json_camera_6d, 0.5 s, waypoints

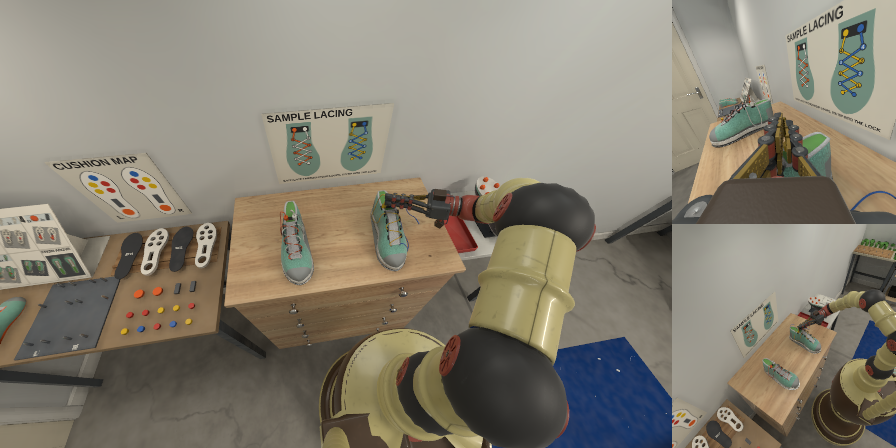R 179 -84 819, -95 -15 27, 30 -70 65, 2. Camera 1728, 0 -58 -82
{"arm": {"position": [0.179, -0.084, 0.819], "rotation": [-0.096, -0.696, -0.712, 0.297, -0.702, 0.647], "gripper": 0.002}}

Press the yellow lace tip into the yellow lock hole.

{"arm": {"position": [0.182, -0.079, 0.826], "rotation": [-0.097, -0.698, -0.709, 0.295, -0.701, 0.650], "gripper": 0.000}}
